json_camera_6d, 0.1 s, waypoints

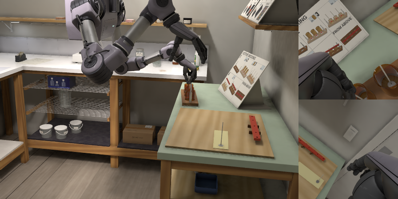R 139 -148 1259, -2 96 28, 99 7 -15, 96, tips 15 -12 123, 26 105 124, 5 106 125, -16 106 122, -40 102 103. L 237 -105 2026, -2 96 28, -100 -3 5, 0, tips 14 -39 124, 21 -49 125, 5 -51 125, -11 -40 64, -27 -38 58. Base. Camera 571, 2 -96 -28
{"right": {"position": [0.139, -0.148, 1.259], "rotation": [0.161, -0.273, 0.948, 0.987, 0.066, -0.148], "gripper": 0.096, "thumb": [0.015, -0.012, 0.123], "index": [0.026, 0.105, 0.124], "middle": [0.005, 0.106, 0.125], "ring": [-0.016, 0.106, 0.122], "little": [-0.040, 0.102, 0.103]}, "left": {"position": [0.237, -0.105, 2.026], "rotation": [-0.062, 0.283, -0.957, -0.998, -0.034, 0.055], "gripper": 0.000, "thumb": [0.014, -0.039, 0.124], "index": [0.021, -0.049, 0.125], "middle": [0.005, -0.051, 0.125], "ring": [-0.011, -0.040, 0.064], "little": [-0.027, -0.038, 0.058]}, "base": [0.000, 0.000, 0.000]}

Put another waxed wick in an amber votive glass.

{"right": {"position": [0.139, -0.149, 1.258], "rotation": [0.161, -0.273, 0.948, 0.987, 0.067, -0.148], "gripper": 0.096, "thumb": [0.015, -0.012, 0.123], "index": [0.026, 0.105, 0.124], "middle": [0.005, 0.106, 0.125], "ring": [-0.016, 0.106, 0.122], "little": [-0.040, 0.102, 0.103]}, "left": {"position": [0.238, -0.105, 2.025], "rotation": [-0.062, 0.275, -0.959, -0.998, -0.041, 0.053], "gripper": 0.000, "thumb": [0.015, -0.042, 0.124], "index": [0.021, -0.050, 0.126], "middle": [0.005, -0.051, 0.125], "ring": [-0.011, -0.040, 0.064], "little": [-0.027, -0.038, 0.060]}, "base": [0.000, -0.001, 0.000]}
